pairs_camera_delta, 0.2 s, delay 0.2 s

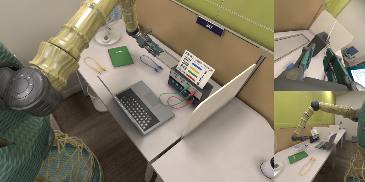R 128 -254 1143, 69 69 -21, -56 33 -76, 37. Base. Camera 895, 1 -63 -78

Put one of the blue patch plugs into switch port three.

position x=-2 y=+10 z=+24 rotation rx=+8.8 ry=+6.5 rz=+2.2 | base forward=+0 left=+0 turn_left=+0.0
